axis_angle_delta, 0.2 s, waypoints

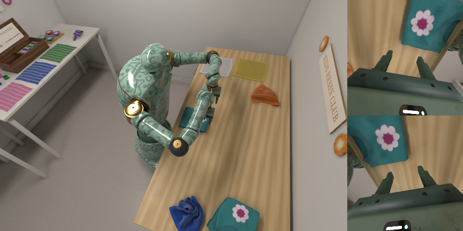R 450 -78 944, 0 0 -100, 100 0 0, 66. L 450 96 942, 0 0 -100, -100 -1 0, 66. Base. Camera 578 -736 1894, -27 54 -80, 94 34 -8

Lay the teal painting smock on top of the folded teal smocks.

right position: 0.0 0.2 -1.2; rotation: -0.88 0.42 -0.22 2.3; gripper: 6.4
left position: 0.0 -0.3 -1.2; rotation: -0.92 0.39 0.00 2.0; gripper: 6.5
base: 0.0 0.0 0.0
